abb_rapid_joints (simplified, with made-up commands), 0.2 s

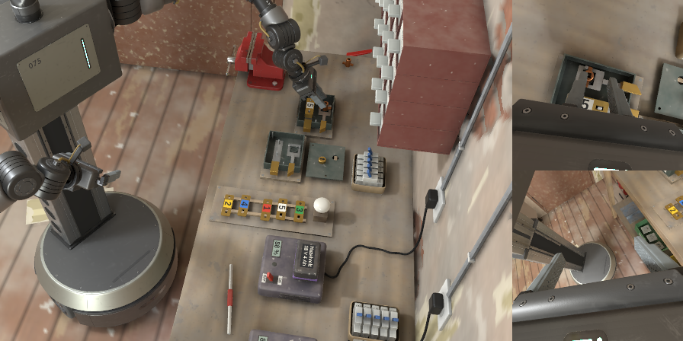R joints 75 45 -61 131 -65 26 -101, 354 -97 283, -30 69 -66, 94 32 -10, 110. L joints 90 76 -121 92 -35 -29 -44, 516 658 73, 48 36 -80, 60 -80 0, 32. Torso joints 783. Base. Camera 1265 -528 1431, -41 47 -78, 74 67 1
T_ROB_R: MoveAbsJ [75.5,44.7,-61.1,130.6,-65.2,25.8,-101.0], v10, fine, tool0;
T_ROB_R: g_MoveTo 110.0;
T_ROB_L: MoveAbsJ [89.7,76.0,-120.6,92.3,-34.8,-29.4,-44.2], v10, fine, tool0;
T_ROB_L: g_MoveTo 32.3;
Set_torso [782.6];
Set_base [0.0,0.0,0.0];

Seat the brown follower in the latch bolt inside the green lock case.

T_ROB_R: MoveAbsJ [75.5,44.7,-61.1,130.5,-65.2,25.8,-101.0], v10, fine, tool0;
T_ROB_L: MoveAbsJ [88.1,80.1,-120.3,86.7,-29.3,-24.3,-51.5], v300, fine, tool0;
